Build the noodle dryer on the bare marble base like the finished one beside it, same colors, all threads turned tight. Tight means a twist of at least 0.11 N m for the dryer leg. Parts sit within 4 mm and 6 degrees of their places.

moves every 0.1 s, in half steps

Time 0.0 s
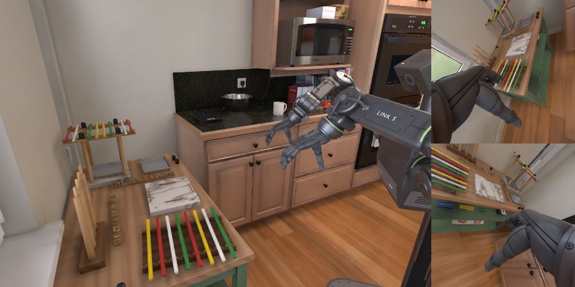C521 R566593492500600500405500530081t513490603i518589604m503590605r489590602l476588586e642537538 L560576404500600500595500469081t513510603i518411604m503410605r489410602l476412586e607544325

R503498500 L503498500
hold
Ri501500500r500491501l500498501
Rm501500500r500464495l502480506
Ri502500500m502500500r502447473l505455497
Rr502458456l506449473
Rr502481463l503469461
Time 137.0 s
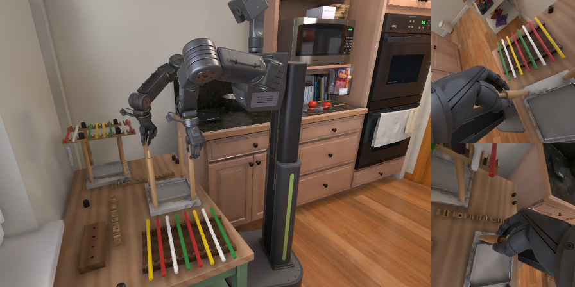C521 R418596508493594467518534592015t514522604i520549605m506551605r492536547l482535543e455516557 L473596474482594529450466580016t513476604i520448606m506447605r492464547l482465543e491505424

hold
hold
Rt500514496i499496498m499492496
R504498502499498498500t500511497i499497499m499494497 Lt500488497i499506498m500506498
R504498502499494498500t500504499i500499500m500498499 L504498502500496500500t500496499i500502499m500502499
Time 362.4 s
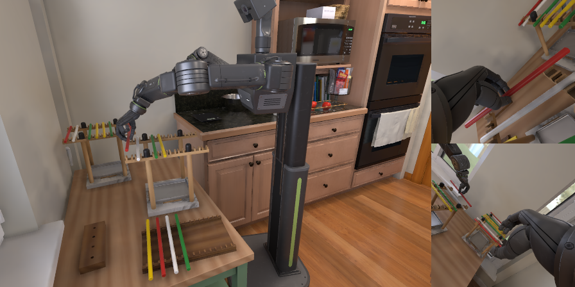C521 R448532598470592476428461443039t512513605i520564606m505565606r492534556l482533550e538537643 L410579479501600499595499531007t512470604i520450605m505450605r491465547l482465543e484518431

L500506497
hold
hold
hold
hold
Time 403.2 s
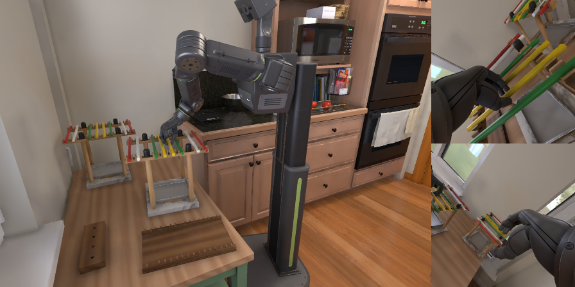C521 R448532598470592476428461443039t512513605i520564606m505565606r492534556l482533550e539536643 L448588491493600493596508528010t513473605i520450605m505451605r492466548l482466544e482500441

L502484499t500501500i500497500m500497500
L503464497t500502500i500497500m500497500
L503436497t500505500i500496500m500495500r500500502l500500501e518456493
L504412499t500504500r500501503l501502502e528434492
L503396500i500497500m500497500r500501503l500501504e540408500
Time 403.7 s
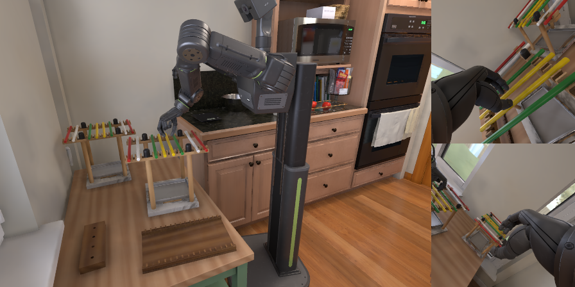C521 R448532598470592476428461443039t512513605i520564606m505565606r492534556l482533550e539536643 L448577491493600493596508528020t512477605i520445605m505445605r492466550l482467545e485493440

L504394499r500500505e545410501
L503410500l500500502e540430498
L503434497l500500501e529456494
L502462499r500500502l500500501
Ll500500501
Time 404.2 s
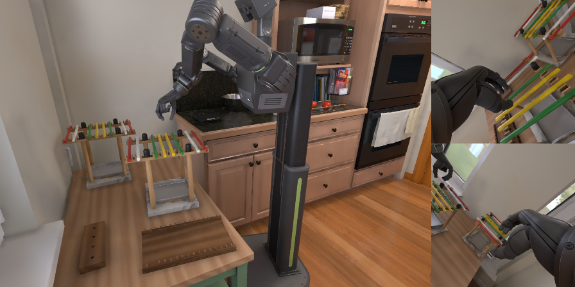C521 R448532598470592476428461443039t512513605i520564606m505565606r492534556l482533550e539536643 L448561491493600493596508528021t512478605i520444605m505444605r492466555l482467548e493479439

Ll500500501
L503500497l500500502
hold
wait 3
L503500495
hold
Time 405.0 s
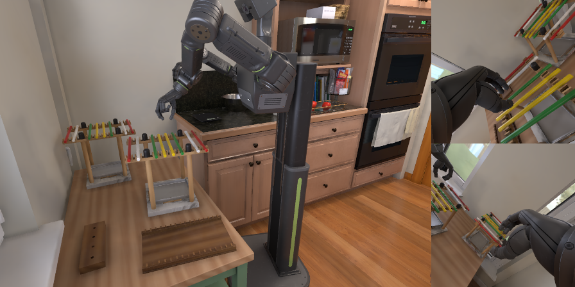C521 R448532598470592476428461443039t512513605i520564606m505565606r492534556l482533550e539536643 L448561491493600493596508528021t512478605i520444605m505444605r492466556l482467550e493479439

hold
hold
hold
hold
hold
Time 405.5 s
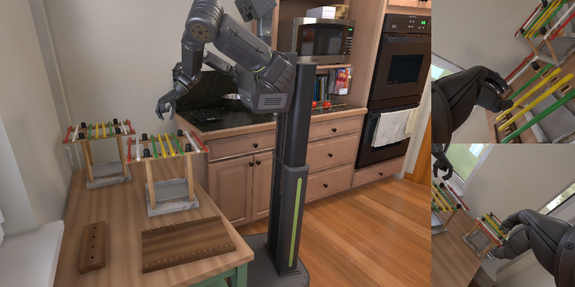C521 R448532598470592476428461443039t512513605i520564606m505565606r492534556l482533550e539536643 L448561491493600493596508528021t512478605i520444605m505444605r492466556l482467550e493479438

hold
hold
hold
hold
hold
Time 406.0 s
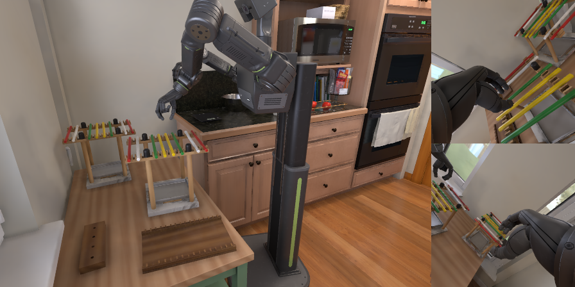C521 R448532598470592476428461443039t512513605i520564606m505565606r492534556l482533550e539536643 L448561491493600493596508528021t512478605i520444605m505444605r492466556l482467550e493479438

done
